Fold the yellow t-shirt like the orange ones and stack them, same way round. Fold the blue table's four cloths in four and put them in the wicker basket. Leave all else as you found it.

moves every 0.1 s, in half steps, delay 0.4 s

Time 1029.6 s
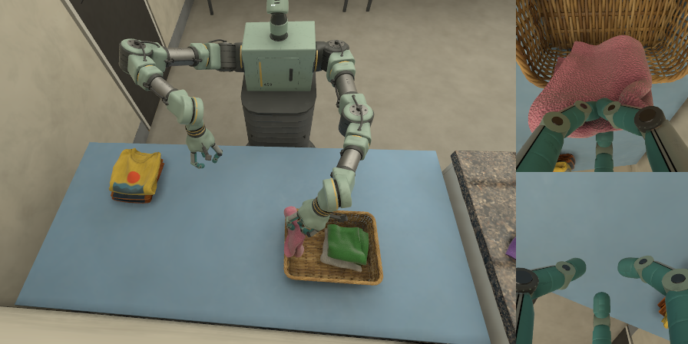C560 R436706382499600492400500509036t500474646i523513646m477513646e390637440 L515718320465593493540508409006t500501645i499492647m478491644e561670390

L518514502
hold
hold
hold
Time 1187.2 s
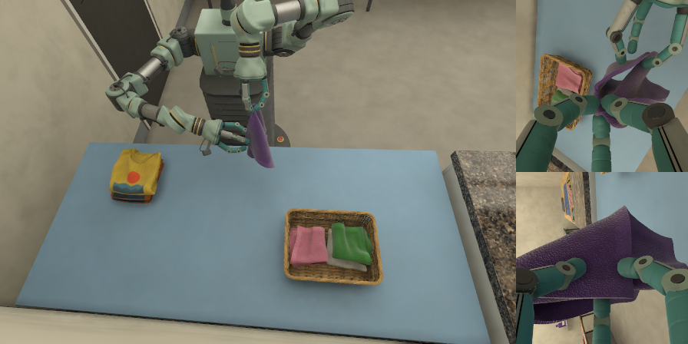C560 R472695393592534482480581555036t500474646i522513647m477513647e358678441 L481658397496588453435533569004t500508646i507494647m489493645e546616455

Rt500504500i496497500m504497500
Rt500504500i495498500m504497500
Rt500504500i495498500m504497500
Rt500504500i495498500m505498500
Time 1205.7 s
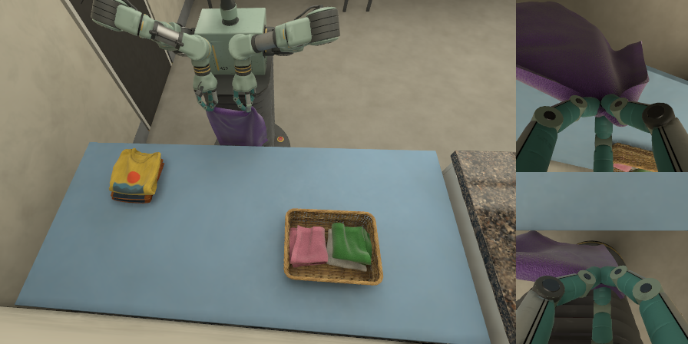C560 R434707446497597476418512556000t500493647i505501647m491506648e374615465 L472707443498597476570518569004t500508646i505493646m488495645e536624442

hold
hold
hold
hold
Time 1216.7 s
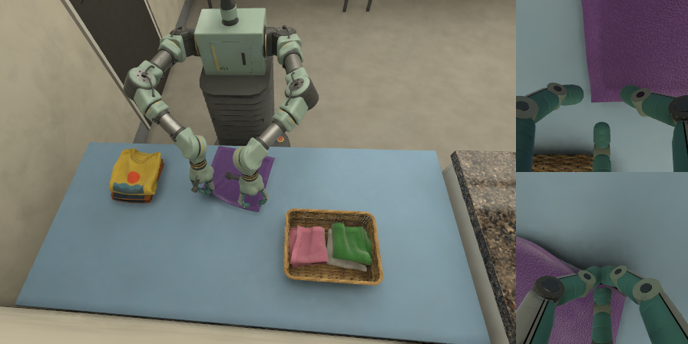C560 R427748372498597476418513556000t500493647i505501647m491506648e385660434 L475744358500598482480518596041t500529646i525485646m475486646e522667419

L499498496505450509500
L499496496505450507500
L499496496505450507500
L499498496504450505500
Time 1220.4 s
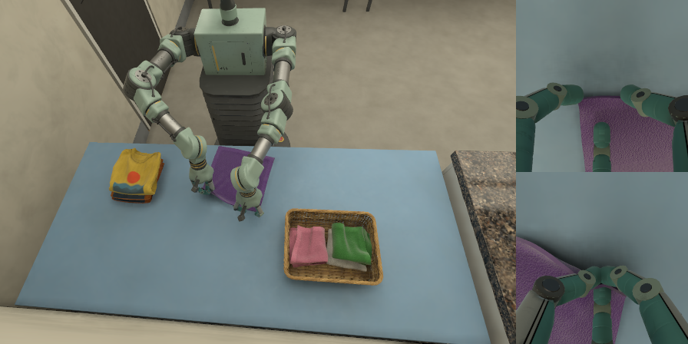C560 R427748372499597476418513556000t500493647i505501647m491506648e385659434 L473750352500600496403499476041t500529646i525485646m475486646e502680418

hold
hold
hold
L502496510
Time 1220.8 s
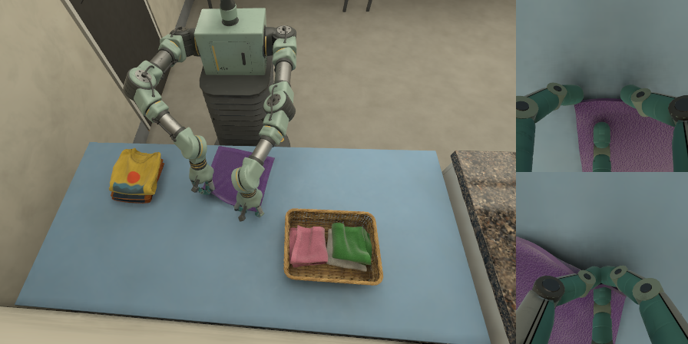C560 R427748372499597476418513556000t500493647i505501647m491506648e385659434 L473753352500600496403499476041t500529646i525485646m475486646e503681418

hold
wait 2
L503496507
hold
hold
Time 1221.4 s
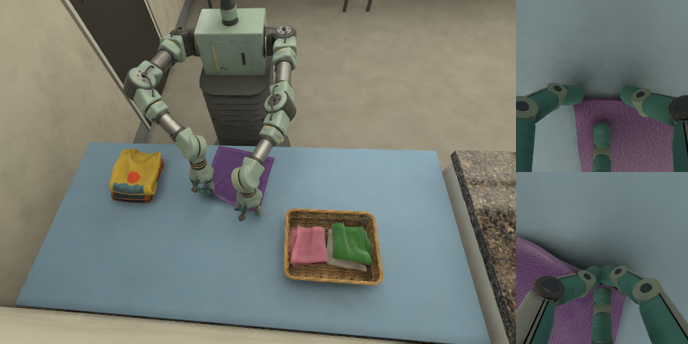C560 R427748372499597476418513556000t500493647i505501647m491506648e385659434 L473753353500600496403499476041t500529646i525485646m475486646e504681418

hold
L500500506
L500504506
L500506506
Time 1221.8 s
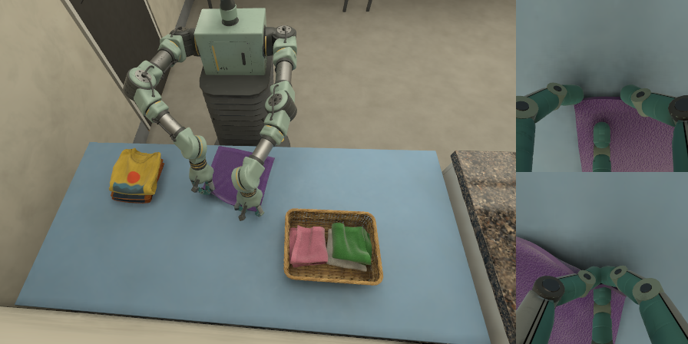C560 R427748372499597476418513556000t500493647i505501647m491506648e385659434 L473753353500600496403499476041t500529646i525485646m475486646e505681418

L500508506
L502508506
L502510506
Lm499500501
R501498502
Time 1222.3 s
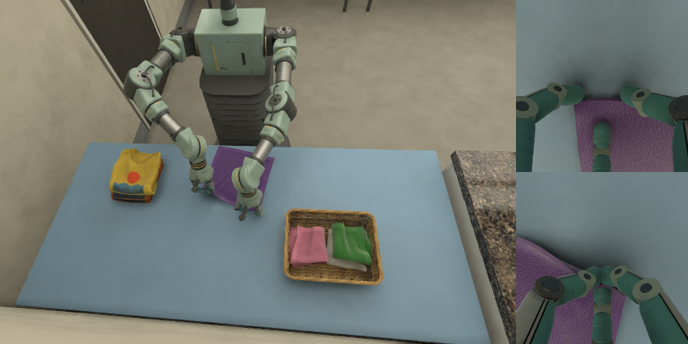C560 R427748372499597476418513556000t500493647i505501647m491506648e385659434 L473754353500600496403499476041t500529646i525485646m476485646e505681418

Lm498500502
hold
hold
L500506504t500496500i497502500m502502501
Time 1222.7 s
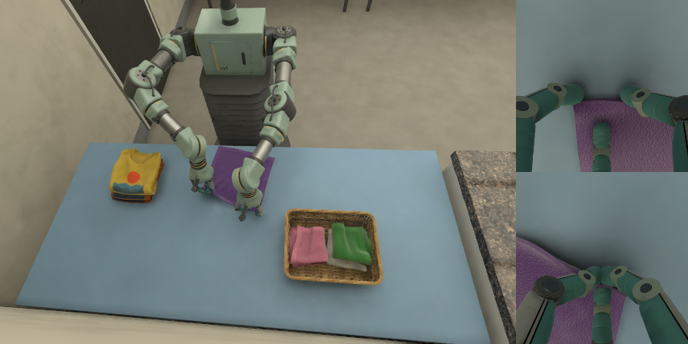C560 R427747372499597476418513556000t500493647i505501647m491506648e385660433 L473754353500600496403499476041t500529646i525485646m476486645e504682418

L500504504
Lt500495500m502502501
L501504504t500495500i497502500m502502501
Li497502500m502501501
Lt500495500i497502500m502501501
Lt500495500i497502500m502501501
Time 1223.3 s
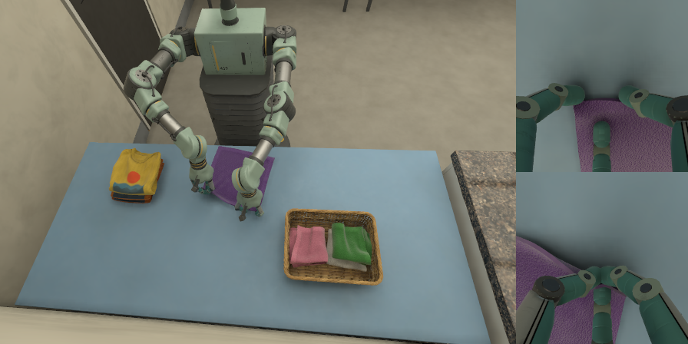C560 R427747372499597476418513556000t500493647i505501647m491506648e385660433 L473754353500600497403499476036t500526646i523487646m478487645e504682418

Li497502500m502501501
Lt500495500i497502500m502501501
Lt500495500i496502500m502501501
Lm502501501
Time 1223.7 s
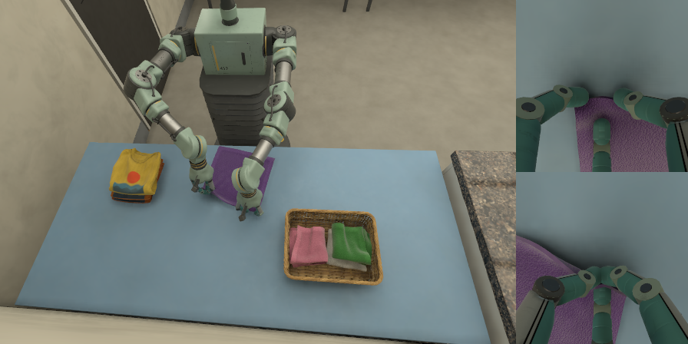C560 R427747372499597476418513556000t500493647i505501647m491506648e385660433 L473754353500600497403499476029t500522646i520488646m480489645e504682418

Lt500495500i496502500
Lt500495500i496502500m502501501
Lt500495500
Lt500495500i496502500m501501501
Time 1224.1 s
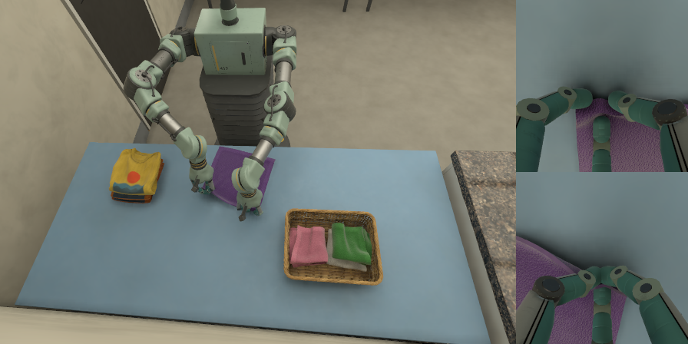C560 R427747372499597476418513556000t500493647i505501647m491506648e385660433 L473754353500600497403499476019t500515647i517491646m484490645e504682418

Lt500495500i496502500m501501501
L502504506t500494499i496503500m502501501
Lt500494499i496503500m502502501
Li495503500m498500501
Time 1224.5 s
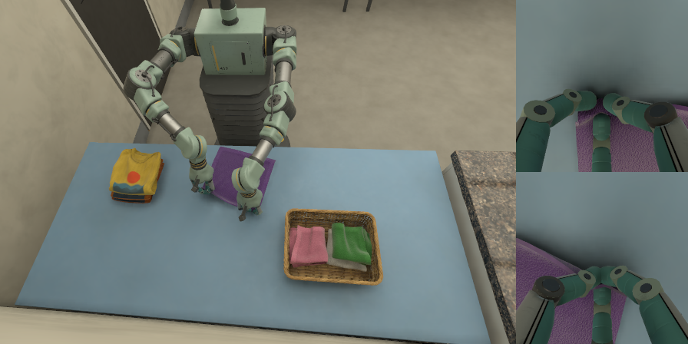C560 R427747372499597476418513556000t500493647i505501647m491506648e385660433 L473754353500600497403499476010t500510647i513493646m487492645e504682418

Lt500498499i494504499
L502504506i493504499
L502504506t500491496i491506495m506504498
Lt500479487i477514482m521512487
Lt500469478i467520467m533519474
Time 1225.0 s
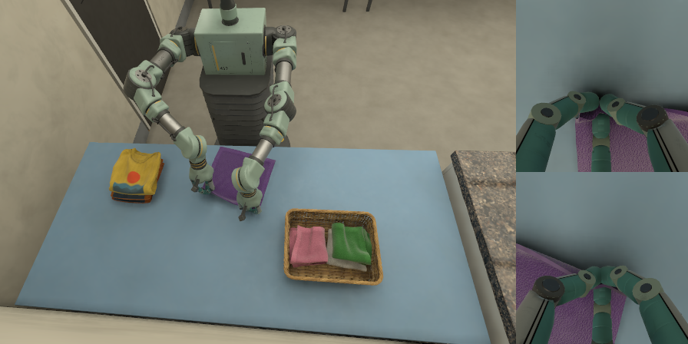C560 R427747372499597476418513556000t500493647i505501647m491506648e385660433 L472754353500600496403499476006t500506648i509494648m488492646e504682418

Lt500467474i464523461m536521468
L502504506
Li465520464
L502504506
L502506506
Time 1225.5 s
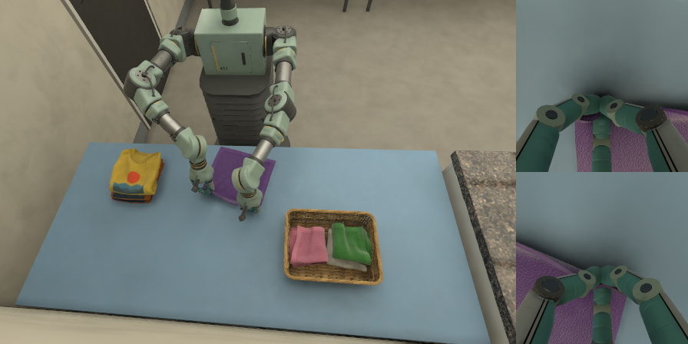C560 R427747372499597476418513556000t500493647i505501647m491506648e385660433 L473754353500600496403499476001t500504647i506496647m488493645e504682418

hold
hold
Lm534521469
hold
hold
L503504507
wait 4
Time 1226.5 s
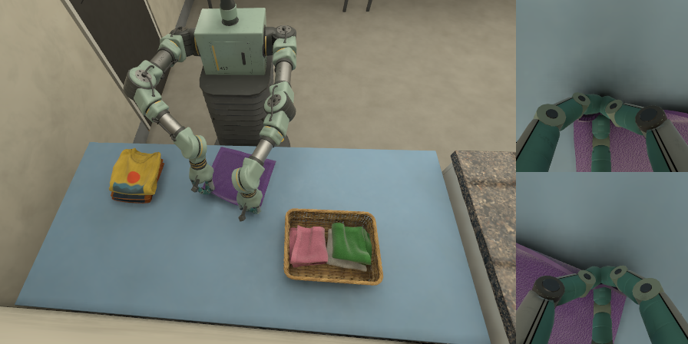C560 R427747372499597476418513556000t500493647i505501647m491506648e385660433 L473754353500600496403499476000t500504647i506497646m489492645e504682418

hold
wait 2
R501496502501502502500 L503498507498500501500
R501494502501506502500 L504492509494502502500
R501492502501510502500 L504482511493502503500
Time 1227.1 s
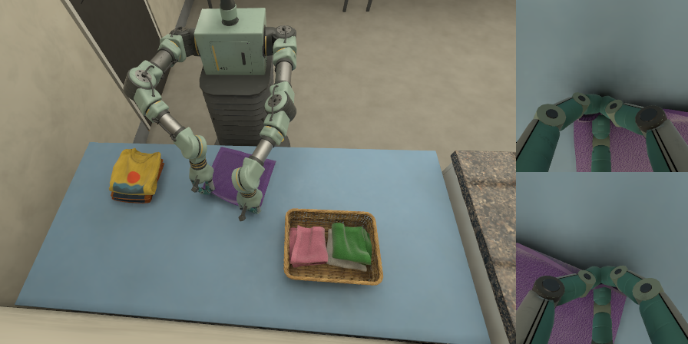C560 R427747372499597476418513556000t500493647i505501647m491506648e385660433 L473754353500600496403499476000t500504647i506497646m489492645e504682418

R501490504503514501500 L505474513489504504500
R502488506503516501500 L507466512487504505500
R500484506503518501500 L506462517485504506500
R500482506503520501500 L505460519483504506500
R501478508503520501500 L507458523483504506500
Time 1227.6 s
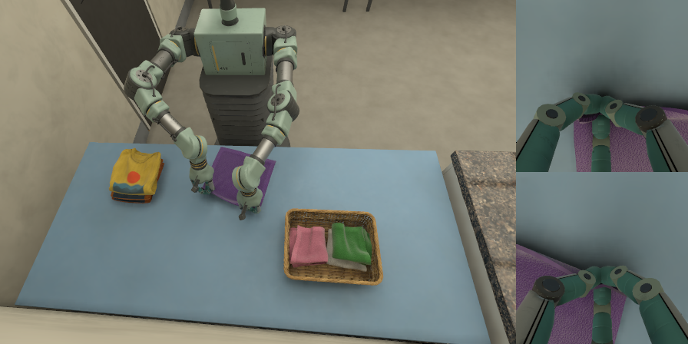C560 R427747372497597477419512558000t500493647i505501647m491506648e386659433 L473754354499600494403498476000t500504647i506497646m489492645e508680418

R502474512501516502500 L508456527485502506500
R505470519499510503500e513474506 L509454531487502505500
R509462529494504502500 L511452536491500504500
R513454540493502503500 L514452542491500504500
